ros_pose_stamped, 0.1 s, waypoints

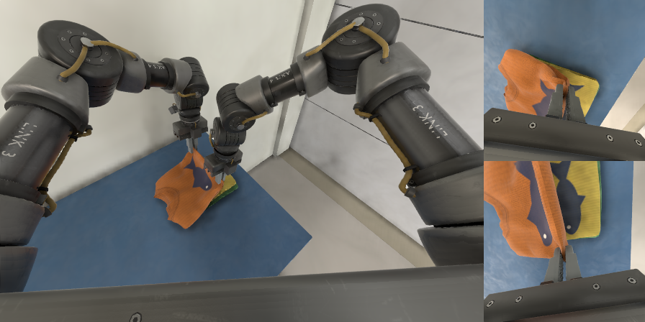R 448 53 926, -7 20 -98, 60 -78 -20, 7. L 589 162 926, -18 12 -98, 59 -78 -20, 7. Base. Head -3 53. Camera 125 -4 1446, 61 -3 -80, -5 -100 0
right_pose: {position: {x: 0.4480, y: 0.0532, z: 0.9261}, orientation: {x: -0.943, y: -0.316, z: 0.002, w: 0.107}}
right_gripper: {position: 0.0066}
left_pose: {position: {x: 0.5891, y: 0.1619, z: 0.9260}, orientation: {x: -0.941, y: -0.322, z: 0.065, w: 0.087}}
left_gripper: {position: 0.0073}
base: {forward: 0.0000, left: 0.0000, turn_left: 0.000}
head: {pan: -0.052, tilt: 0.919}

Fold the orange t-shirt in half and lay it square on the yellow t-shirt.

right_pose: {position: {x: 0.4623, y: 0.0351, z: 0.9006}, orientation: {x: -0.943, y: -0.318, z: 0.017, w: 0.094}}
right_gripper: {position: 0.0065}
left_pose: {position: {x: 0.6038, y: 0.1434, z: 0.9002}, orientation: {x: -0.942, y: -0.320, z: 0.040, w: 0.090}}
left_gripper: {position: 0.0064}
base: {forward: 0.0005, left: 0.0000, turn_left: -0.001}
head: {pan: -0.064, tilt: 0.916}
